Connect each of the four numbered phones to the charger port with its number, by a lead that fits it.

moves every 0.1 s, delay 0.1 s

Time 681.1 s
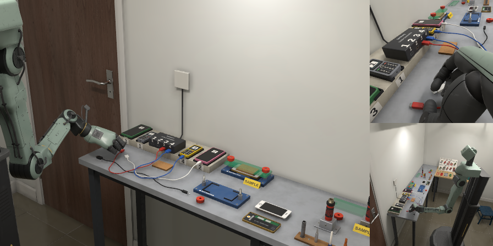C522 R425720718534575556586500448008t522537628i524576630m508553590r487548580e361690615

hold
R502502503495500502500
R504505506490499505500
R507508510484499509500
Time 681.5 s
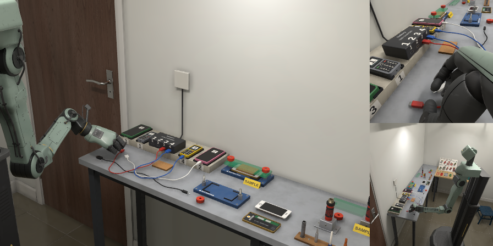C522 R426722719530580551586500449008t522537628i524576630m508553590r487548580e362689619

R509511513479498513500
R509512514478498513500
R508513512480498511500
R505512507487499507500
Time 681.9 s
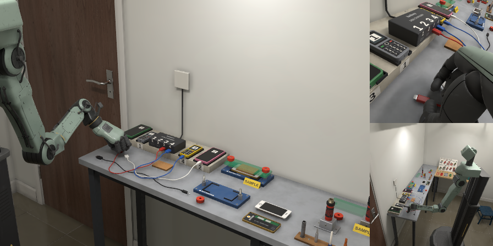C522 R429728723513596524587500452008t522537628i524576630m508553590r487548580e369683639

R502511503493500504500
R500509500
R500505500
hold
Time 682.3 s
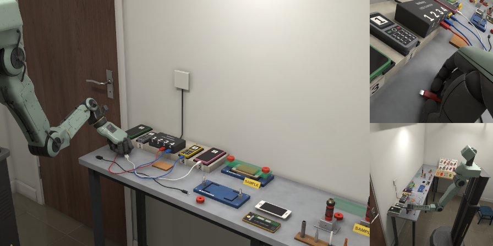C522 R430732724510598518587500452008t522537628i524576630m508553590r487548580e370682642

hold
Rt500503501i500497501
R500502500t500504501i500496501
Ri500495501
Ri501495500
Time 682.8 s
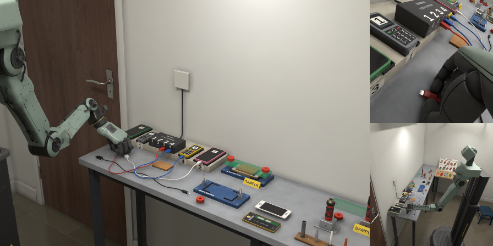C522 R430731724510598518587500452003t522540628i524573631m508553590r487548580e370682642

R500503500t500501500i501495500
Rt500502500i501495500
Rt500498500i500499500
Rt500502499i500497498m500500498r500500498
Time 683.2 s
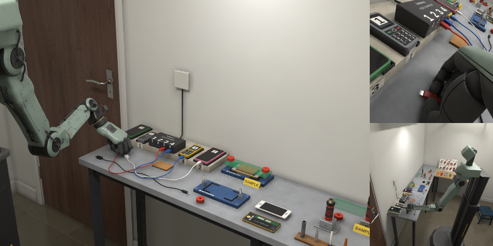C522 R430731724510598518587500452001t522541628i525569631m508553590r487548580e370682642

Rt501506497i501494496m500499496r500500496
Rt501510496i501491495
Rm500500496r500500496
Rt501510497i502490496m500500496r500500497
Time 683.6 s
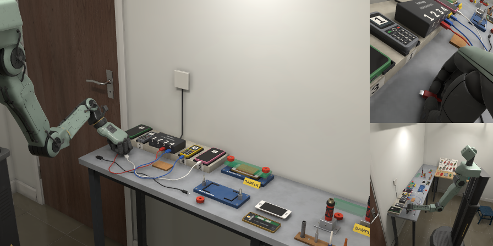C522 R430732724510598518587500452000t523542627i525568630m508552586r487548576e370682642

Rm500500496r500500497
Rm500500496r500501497
Rm500500496r500501497
R500501500
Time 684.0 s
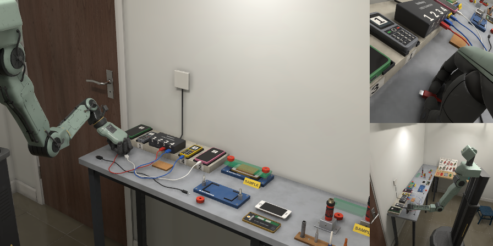C522 R430732724510598518587500451000t523542628i525568630m508552580r487549572e370682642

R500500500t501509496m500500496r500501497
R500495501501500500500
R500489501502500499500
R499485502505500497500t501506497i501493496m500502498r500501498
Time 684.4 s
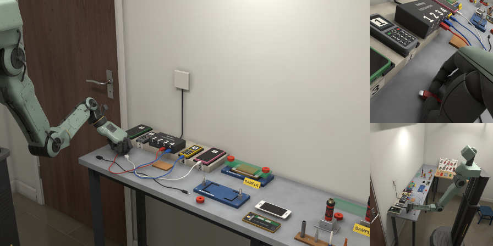C522 R430729724510598519587500452000t523542628i525568631m508552577r487550569e370682642

R498485504510501495500t500503499i500496498
R497488506516502493500r500502499
R497494508520503491500
R497497511522504490500t500504498i501495497
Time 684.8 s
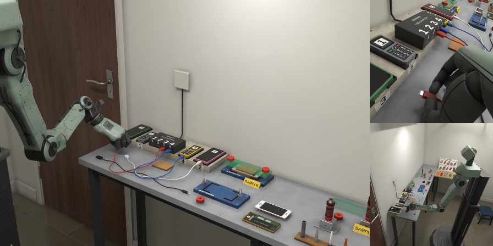C522 R429724727521590539586502449001t522541628i524568631m508554575r487552568e367685635

R496498514521506490500t500505498i501494497
R495498516517508490500i501495497
R494498518512510491500t501504499i501496498
R495498518507510494500
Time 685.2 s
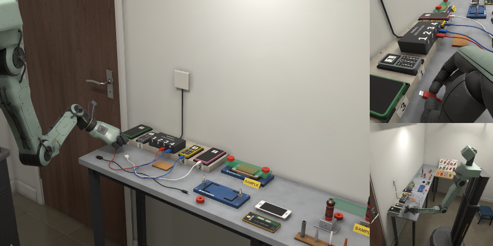C522 R428722735539573557580504440001t522541628i525568631m508554575r487552568e364685634

R496498514503508496500
R497498508500505498500
hold
hold
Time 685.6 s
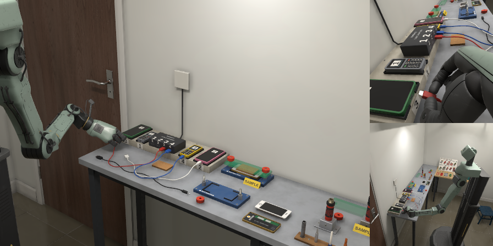C522 R427721739546570555575502434001t523541628i525568631m508554575r487552568e364683641

hold
hold
R500500501497500503500
R501499501492500507500
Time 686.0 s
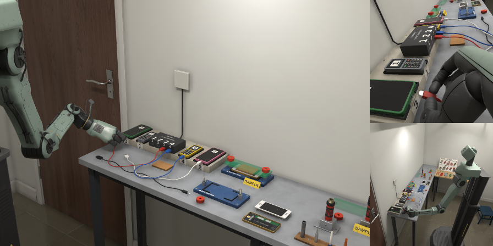C522 R427721739545572553575502434001t523541628i525568631m508554575r487552568e364683641

R502498502486501511500t500504498
R502498503481502515500
R502498504478502517500i501495497
R502498503478501517500t501505498i501494497m500500501
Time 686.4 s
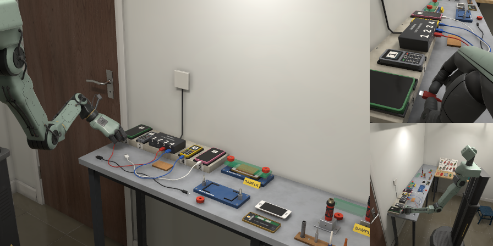C522 R427722739526593527573499432001t522541628i525568631m508554575r487552568e369675655

R503500504481501515500t501506497i501493496
R503501505485501512500t501508497i501492496
R503501504492501507500t501509496i501491495
R502501503497500503500i502490494
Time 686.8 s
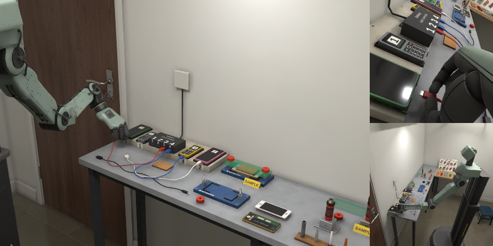C522 R427722740513599510573498431000t522542628i524568631m508554576r487552568e374664669

Rt501508496i502492495
Rt501505498i501495497m500500499r500500499
Rt501503499i501496498
hold
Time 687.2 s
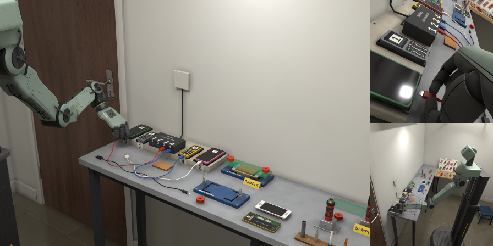C522 R428723740512599509573498431001t523541628i525568631m508554575r487552567e375663670

hold
R502500502503499498500
R503500504505498496500
R503500503
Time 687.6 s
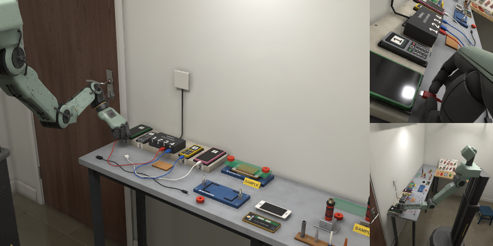C522 R429723742515598514574498433001t523541628i525568631m508554575r487552567e374665668

R502500503
R502500502497503502500
R501500502494505505500
R502499502493505505500t501504498i501495497r500500501
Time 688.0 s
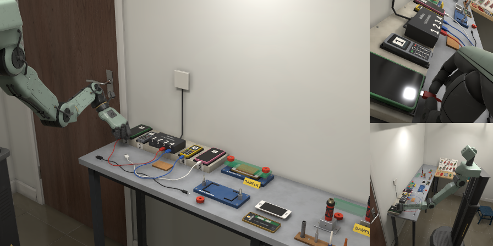C522 R429723742511599508571497429001t522541628i525568631m508554575r487552567e376660672

R502500502494504504500t501505498i501494497m500500501
R501500502499501501500t501507497i501493496
R501500502504497498500i501492496
R501500501504497497500t502509497i502491495
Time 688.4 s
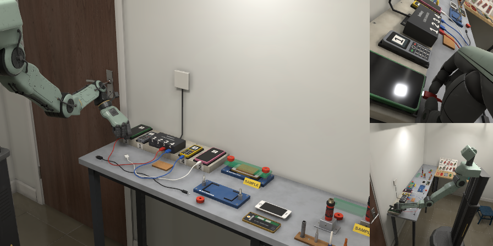C522 R429723742511599507570497429000t522541628i525568630m508554576r487552568e377658675

Rt502510496i502490494
hold
Rt502511496i501489494
Ri502489494
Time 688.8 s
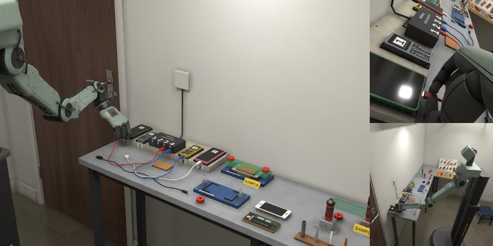C522 R429722743512599508571497430000t521542628i524568631m508554576r487552568e376659674

Rt503513494i503486492r500499500
Rt505522488i505479486m500499501r500499501
Rt505527484i506474481
R502501502501500499500t505527483i505474480
R502501502502501499500t505528483i506473480m500500499r500500499
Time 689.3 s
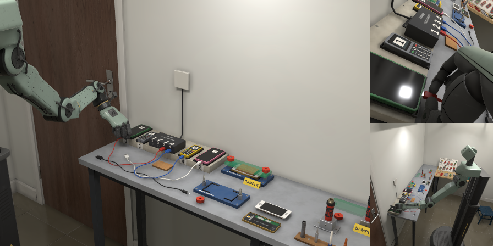C522 R429722743513599508571497430000t521542628i525568631m508553577r487551568e376659674

R502500503501502498500t506528483
R503500505499502498500
R504500505501501500500
R504500505502501503500
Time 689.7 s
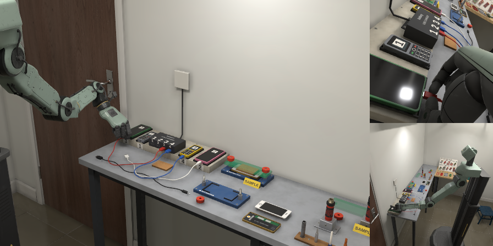C522 R430723744515598509569496428000t521543629i525568632m508554576r487551567e377658675

hold
R504500505500500500500
R503500504
hold
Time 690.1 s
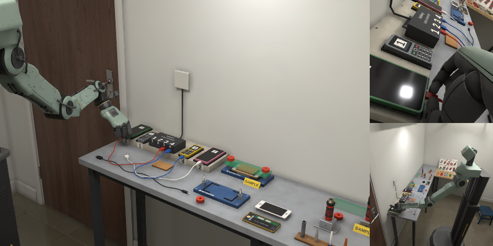C522 R430723744514599510569498427000t519543628i524568632m508554576r487551567e377657675

hold
R501500502t504515493i503484491
R500500501t501500500i500499500
R500500501500500500500t500499500i500501500
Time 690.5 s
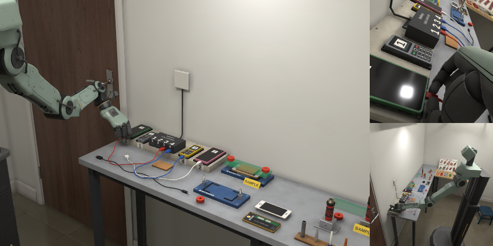C522 R430723744514599510569498427000t520543629i525568632m508554576r487551567e377658675

hold
R500498500t500499500i500501500
R499496498500499500500t500499500i500501500
R496495494502497499500t500495500i499505499m500500501r500500501
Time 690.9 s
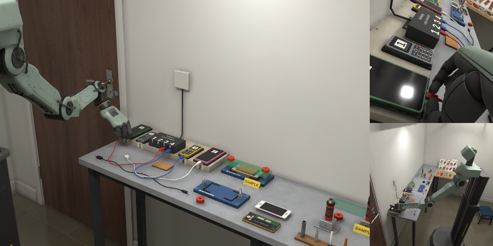C522 R430722744514599510569498428001t519542629i524570632m508554576r487551567e377659674

R492494489503495498500t502494500i499507499m500499506r500498506
R491493487504494498500t502496500i499505499m500500507
R492494488504494498500t502499500m500500507r500499506
R494496491503495498500m499500507r500499507
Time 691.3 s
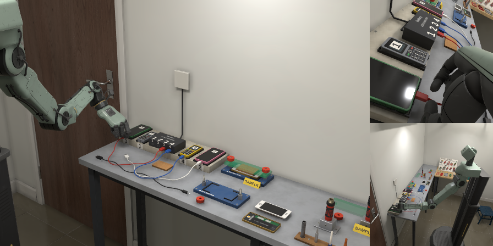C522 R427719740515597516574500433009t521537629i523576631m508553582r487549573e373669663

Rm499499506
Rt501500500m500499505r500499504
R500500500i500499499m500500502r500500502
Rm500500501
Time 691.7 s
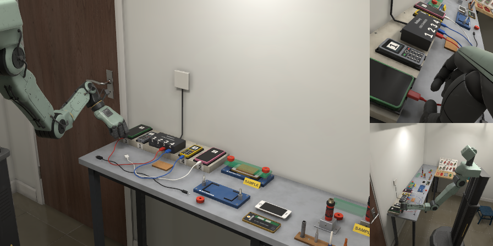C522 R426718738516597519576500435008t522537629i523576631m508552589r487548579e372671661

hold
hold
R500497499502499499500t500497500i500503500
R501492498505498498500
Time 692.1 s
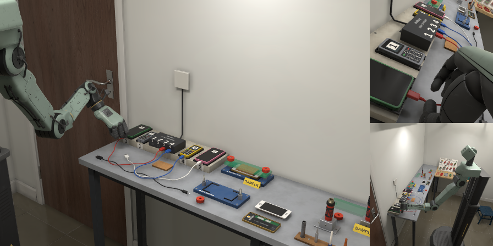C522 R426718738516597520577500436008t522536629i524576630m508552589r487548580e371672660

R502489493509495494500
R505488488511492490500
R506492482511489487500
R508495478511486484500
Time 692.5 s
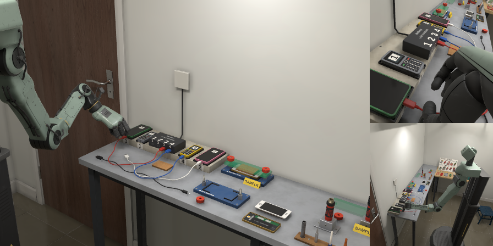C522 R428713734525590536584499445012t522534629i524579630m508552589r487548580e368681645

R509498476510485483500
R510499474510484484500
R511502474508482487500
R511505474505480491500
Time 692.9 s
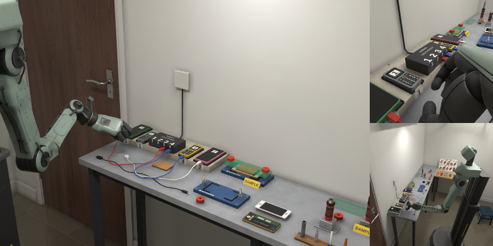C522 R433712724532577555593485467012t522534629i524579630m508552589r487548580e363689618

R509507477502480497500
R508508480499481501500
R508508483497481503500
R507507484496482505500
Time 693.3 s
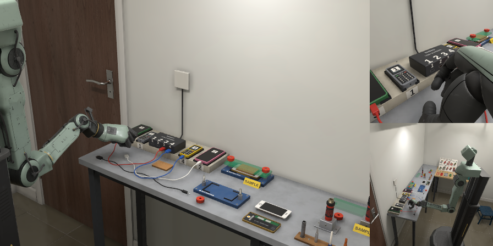C522 R436715716514578561599485496012t522534629i524579630m508552589r487548580e359691603

R507507485496484505500
R507508486496484505500
R507508486495483505500
R507507486495483505500
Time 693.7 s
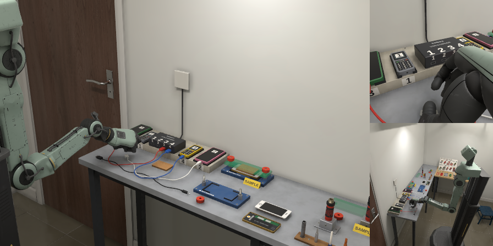C522 R438719709492582557597494522012t522534629i524579630m508552589r487548580e359691602

R505507488496485504500
R504505492497489503500
R502503495498493502500
hold
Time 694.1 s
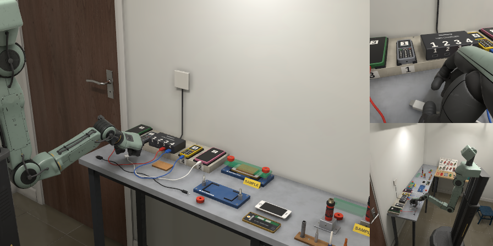C522 R439721705478584550592500539012t522534629i524579630m508552589r487548580e361691605

hold
hold
R499502502496501499500
R498505504492502497500
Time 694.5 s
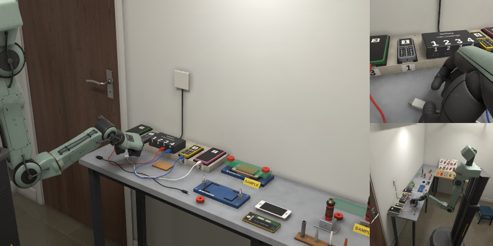C522 R439722705480586547592501538012t522534629i524579630m508552589r487548580e362691605

R497508507487505495500
R496512509483507494500
R496513509483507494500
R497513508485506495500
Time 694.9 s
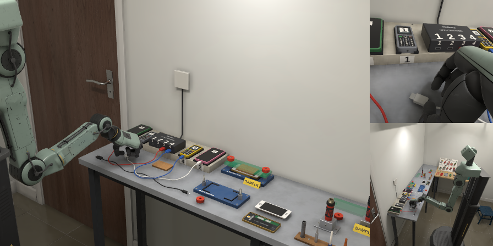C522 R438727707490595529595501530012t522534629i524579630m508552589r487548580e365690610

R498512505490503496500
R499510503495501498500
R499508501
R500505500
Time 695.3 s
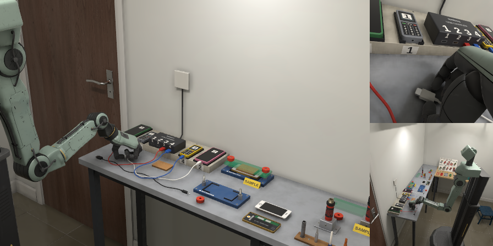C522 R438731708494598520596500527012t522534628i524579630m508552589r487548580e366690614

R500502500500500500500
hold
R500502500
Rt500500501
Rt500501501i500499501
Rt500504501i500496501
Ri500495500
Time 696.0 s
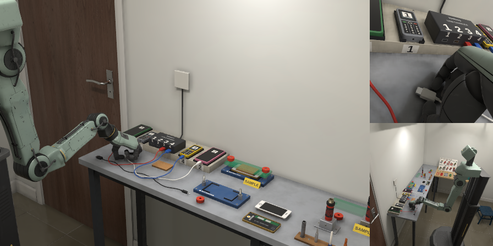C522 R438731708494598520596500527012t522534628i524578631m508552589r487548580e366690614

Rt500504500i500495500
Ri501495500
Ri501495500
Rt500502500i501495500
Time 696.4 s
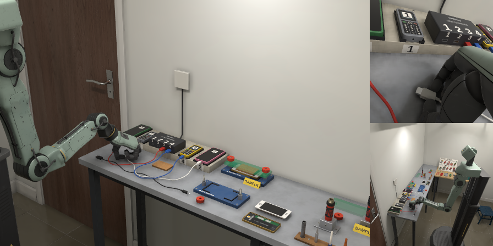C522 R438732708494598520596500527005t523538628i524573631m508552589r487548580e366690614

Rt500499500i500499499
Rt500504498i500496497m500500498r500500497
Rt501508496i501492495m500500496r500500496
Rt501509496
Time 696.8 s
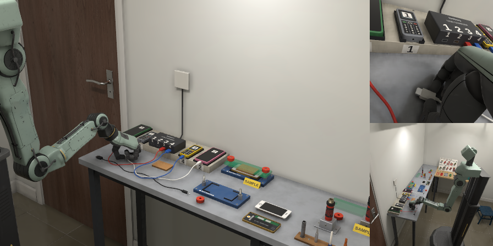C522 R438732708494598520596500527003t523539627i524571630m508552587r487549577e366690614

Rt501510497i502490496m500500496r500500496
Rm500500496
Rm500500496r500500497
Rm500500496r500501497
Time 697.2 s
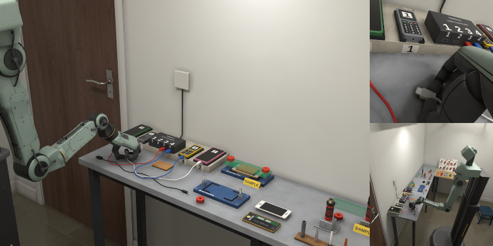C522 R438732708495598520596500527003t523539628i525570630m508552582r487549573e366690614

hold
R500500500m500500496r500501497
R500497500
R501491500501501500500t500508497i501491496m500501497r500501497
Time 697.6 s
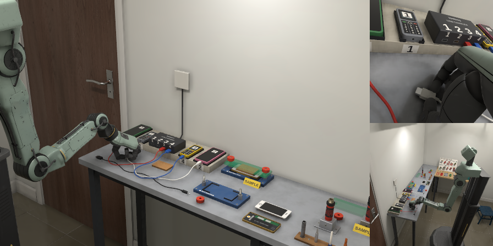C522 R438731708494598520596500527003t523540628i525571631m508552578r487550570e366690614

R502484500502503499500t500505498i501494497
R505479498504507497500t500503499i500495498m500502498r500501498
R508476498507511494500r500501499
R511477498510516492500i501495497
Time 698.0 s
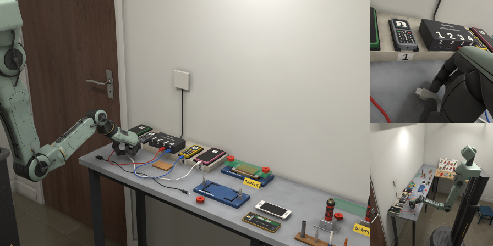C522 R440722708502596527598494517004t522539628i524571631m508554575r487551568e365690613

R514480498512520491500t500505498i501494497
R515482498513521490500t501507497i502493496
R516483498512522490500t501508497i502492496
R517487498509522494500t501509496i502491495
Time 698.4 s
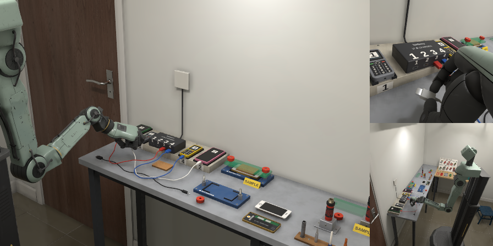C522 R448714707526588540596480483004t523539628i525570631m508554575r487551567e364690612

R518491499506522499500t501510496i501490494
R519498499501523505500
R520503499497523511500t501511496i502488494
R520506500494521514500
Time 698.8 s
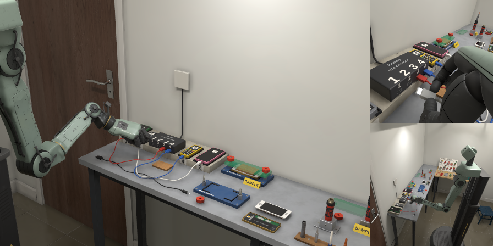C522 R455712707534588534587484454004t523539628i524570631m508554575r487551567e371687626

R520508501492519515500
R517510503489516516500
R514511505488511515500
R511510507489506513500
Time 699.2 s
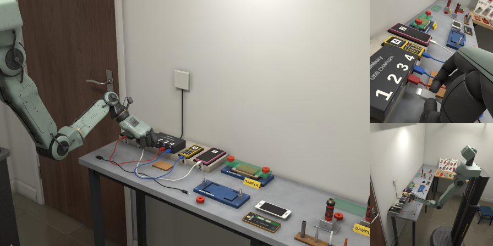C522 R463717707517598512573495432004t522539628i525570631m508554575r487551567e384678645

R508509508490502510500
R505506506494500506500
R503504503498500502500
Rt502510496i502489494
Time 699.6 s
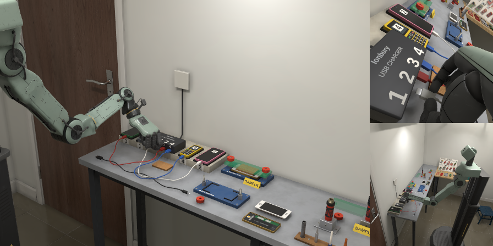C522 R466720709508600502572496431004t522539628i525570631m508554575r487551567e390671653

R500500500500500500500t501506498i501492496
Rt501504498i501494497
hold
hold
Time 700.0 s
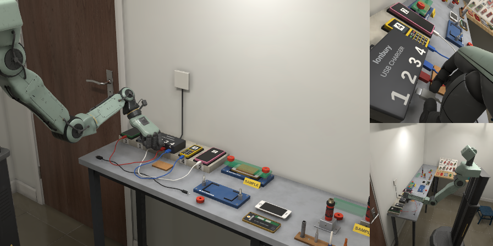C522 R466720709508600502572496431004t523539628i524570631m508554575r487551567e391671653

R502499502500499498500
R503499504500498497500
R503500504
R502500503
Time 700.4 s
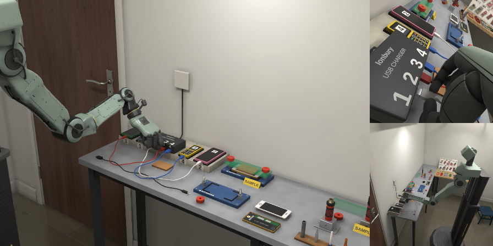C522 R467720710510599502573494432004t523539628i525570631m508554575r487551567e390671654

R502499502498501502500
R501499502496503503500
R501500502496504503500
R501500502497503503500
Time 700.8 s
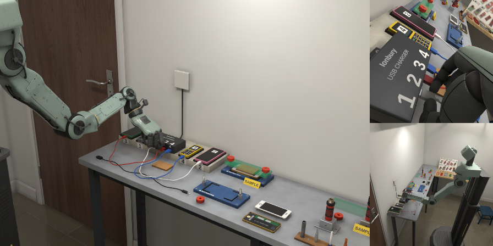C522 R467720711507600498571494430004t523539628i525570631m508554575r487551567e393667658

R501500502500500500500t501506499
R501500502503498497500t501507498i501493496
R501501501503498498500t501508498i501492496
Rt502509497i502491495
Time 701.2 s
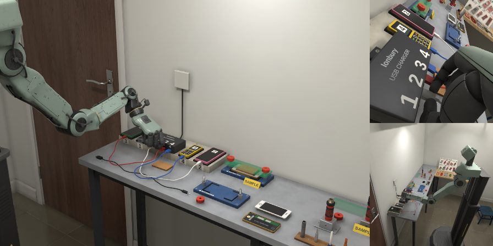C522 R467720711508600500571494430004t522539628i524570631m508554575r487551567e392668657

Rt502510496i502490494
Rt502511496i502489494
hold
hold
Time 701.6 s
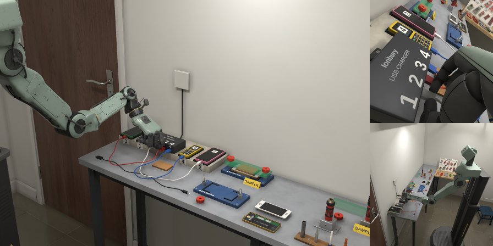C522 R467720711508600500572494430004t522539628i524570631m508554575r487551567e392668657

hold
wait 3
Rt503518491i504482489m500499502r500500501
Rt504527484i506475482
R501500501500501500500t504528483i506474481m500500501
